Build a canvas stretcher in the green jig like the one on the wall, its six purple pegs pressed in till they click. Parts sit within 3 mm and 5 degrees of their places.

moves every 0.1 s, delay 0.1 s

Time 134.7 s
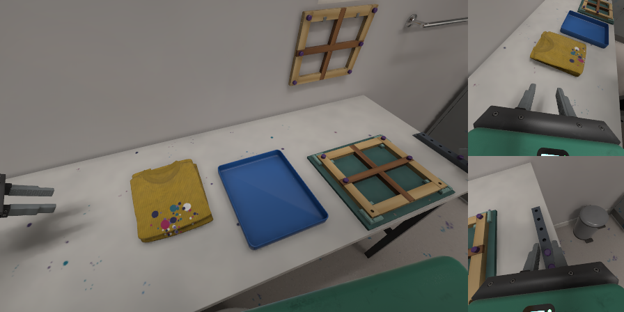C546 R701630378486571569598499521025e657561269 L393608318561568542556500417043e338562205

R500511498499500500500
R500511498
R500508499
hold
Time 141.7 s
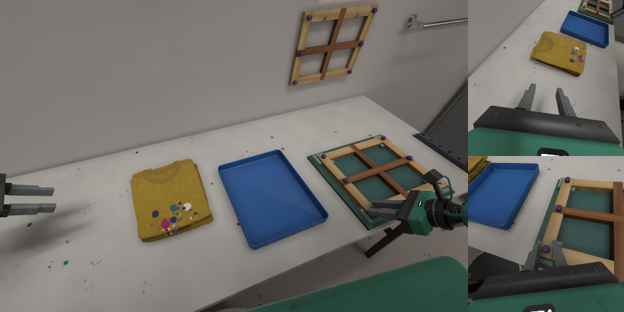C546 R598635326451570551571499570025e656557219 L393608318561568542556500417043e339562205

hold
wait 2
R506486501
R513475505500501500500
R527478511500503500500e497505490
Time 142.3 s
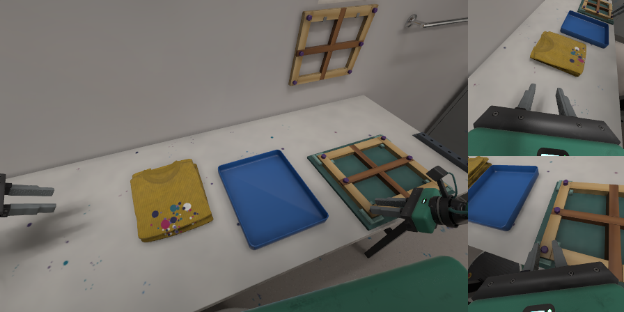C546 R600631327451571551571499570025e655557218 L393608318561568542556500417043e339562205

R542486517500505500500e498511496
R550493521501507501500
R552498522501509501500
R552499522501509500500e502508507
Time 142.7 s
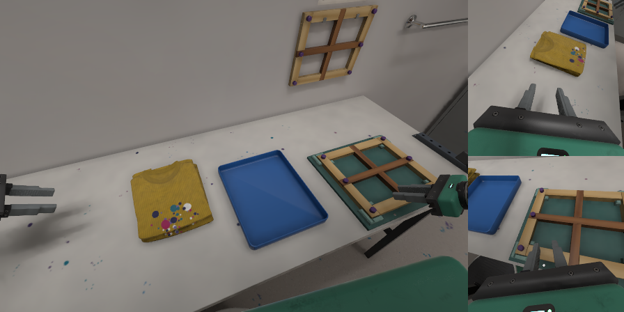C546 R618626335455570555577500564025e655560216 L393609318561568542556500417043e339562205

R552498522501509500500e503508511
R552499521501509500500e503507511
R552499522501509500500e504506516
R551498522501509500500e504504517
